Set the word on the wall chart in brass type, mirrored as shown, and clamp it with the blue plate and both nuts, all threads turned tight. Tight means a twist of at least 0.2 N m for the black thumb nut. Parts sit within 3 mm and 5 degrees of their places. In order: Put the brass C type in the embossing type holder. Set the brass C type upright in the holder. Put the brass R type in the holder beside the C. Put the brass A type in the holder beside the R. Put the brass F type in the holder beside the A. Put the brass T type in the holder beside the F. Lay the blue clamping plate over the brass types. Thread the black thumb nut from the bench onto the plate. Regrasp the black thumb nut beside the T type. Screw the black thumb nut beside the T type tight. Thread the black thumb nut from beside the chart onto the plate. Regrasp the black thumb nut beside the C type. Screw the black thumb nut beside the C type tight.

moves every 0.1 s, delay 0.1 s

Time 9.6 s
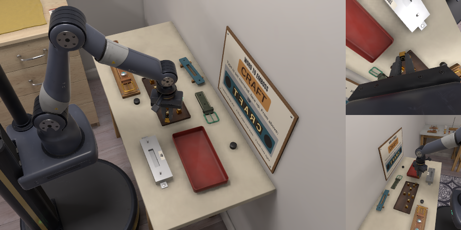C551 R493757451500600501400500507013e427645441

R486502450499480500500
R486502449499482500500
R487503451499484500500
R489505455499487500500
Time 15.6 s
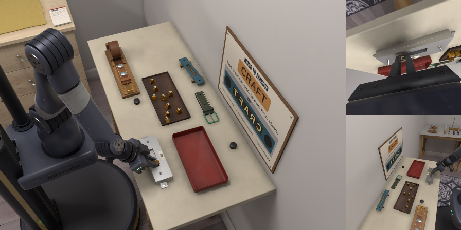C551 R483769410555581522463500593015e421645418

R500495500500500501500
R500494500499500503500
R501493501497500507500
R501494502496499512500
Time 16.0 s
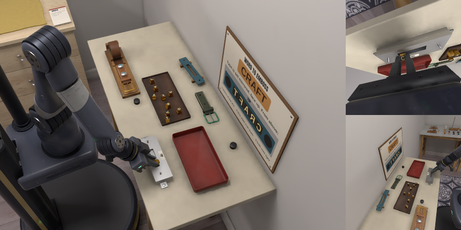C551 R483767411550584520463500593015e418644421

R502495501495500515500
R502496499493500517500
R502498499493500517500
R501499499493501517500
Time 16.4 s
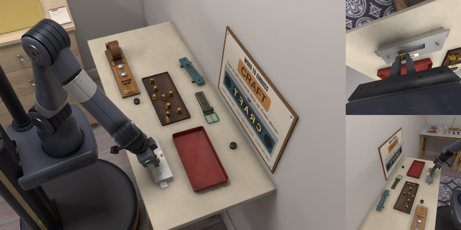C551 R484765411529595512462499593015e419643425

R501500499493501518500
R501500499493500518500
R501501499493500518500
R501501499493500517500
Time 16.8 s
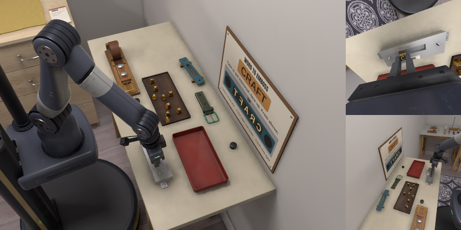C551 R485765410503600502463499593015e427646426

R501501499493500516500
R501501500494500515500
R501501500495500513500
R500501500496500510500
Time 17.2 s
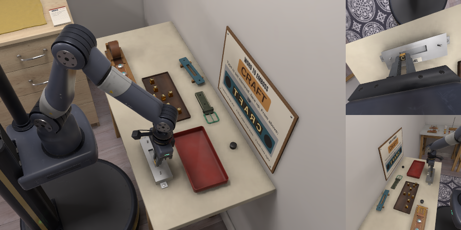C551 R485766410483598494463499593015e434649427

R500501500497500507500
R500500500498500504500
hold
R499500500
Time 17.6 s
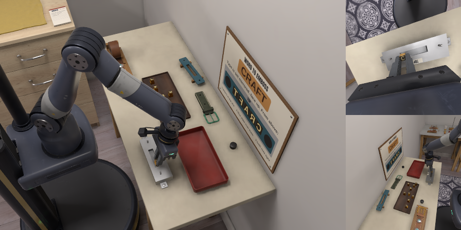C551 R485766410474596490463500593015e440652428

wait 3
R499500500
R498502500
R498504500
R499505500
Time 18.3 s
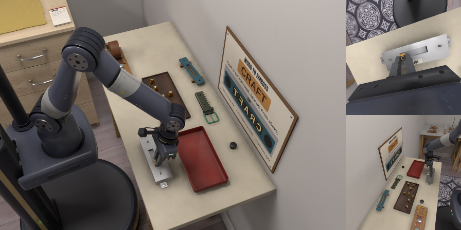C551 R485767410474596490463500593015e440652427

R500505499
R500505499
R500505499
R500504500
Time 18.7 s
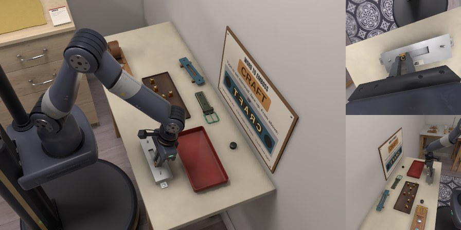C551 R485770410474596490463500593015e442653427

R500503500
hold
hold
R500500500
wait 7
R500500500500500500510
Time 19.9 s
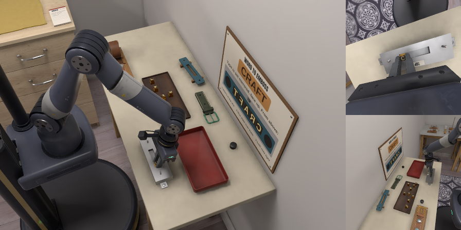C551 R485770410474596490463500593015e442654427

R500500500500500500507
hold
R499499500
hold
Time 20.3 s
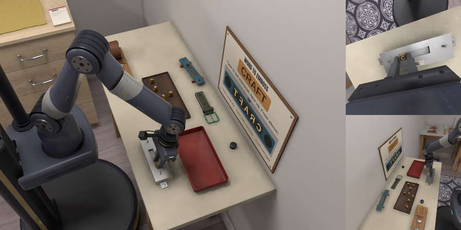C551 R485770410473596490463500593022e442654427

hold
hold
R500490501
R500480505500502500504
R501477520499508498500
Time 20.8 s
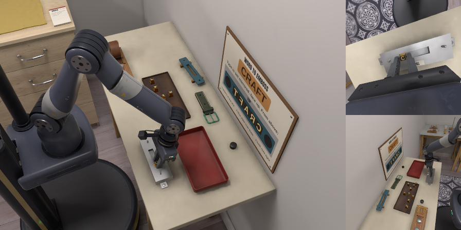C551 R485768410474596490463500593022e440652428

R503481537498515495500
R504487549497521493500
R505492552497526492500
R506495552497529492500
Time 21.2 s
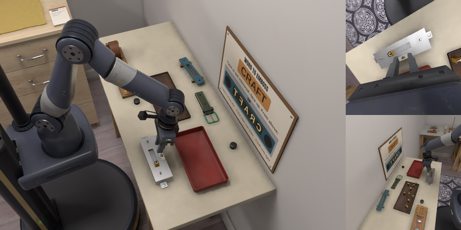C551 R487760427479597492488506599026e434648435

R505497552498530492500
R505499551499531491500
R506501551499531491500
R506502553500531492500
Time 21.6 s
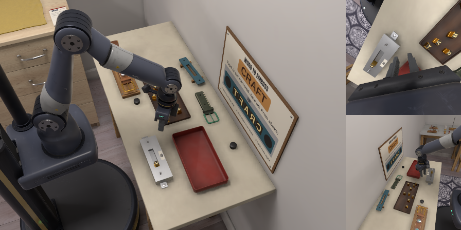C551 R489759449489599495533508594026e431647443

R506504553501530493500
R506505552502526494500
R505505549502522494500
R504506538502514496500
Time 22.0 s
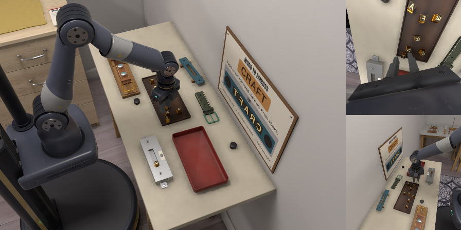C551 R491761472497600498569503572026e432649451

R503508527502508498500
R501508513
R500507504
R500505500
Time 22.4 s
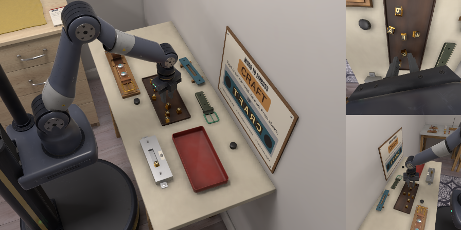C551 R492764482500600500576500565026e434650455

R500502499500500500500
R499500499
hold
hold
hold
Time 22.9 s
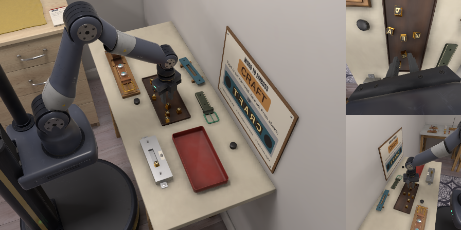C551 R492766482500600500576500565026e435651455

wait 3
R499499499
hold
hold
R500500499
R500501499
R500508499
R499515500
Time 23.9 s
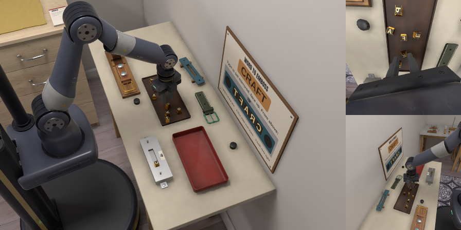C551 R492766482500600500576500565026e435651455

R499516500
R499512500
R500507500
R500504500
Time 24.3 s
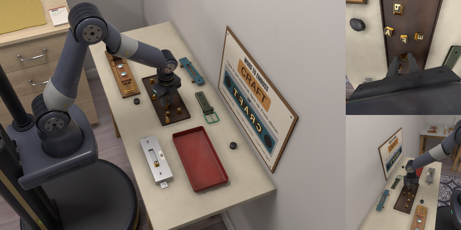C551 R492772482500600500576500565026e438653457

hold
hold
R500499499500500500481
hold
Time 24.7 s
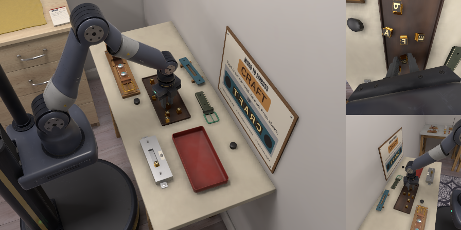C551 R492773482500600500576500565026e439653457

hold
hold
hold
hold
R499489500
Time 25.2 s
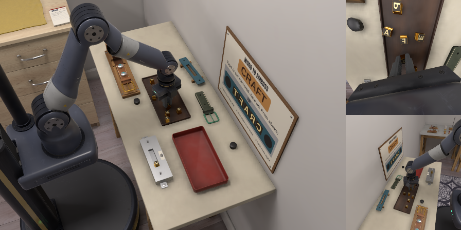C551 R492773482500600500576500565013e439653457

R499477497
R497470485500502500500
R495470470500504500500
R492478457500505500500
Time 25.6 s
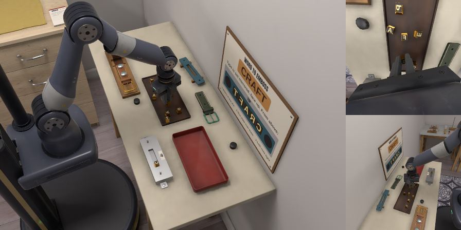C551 R492763478500600500578500563013e431648451

R491488449500507500500
R491493446500508500500
R491495445499509500500
R491498446499509500500
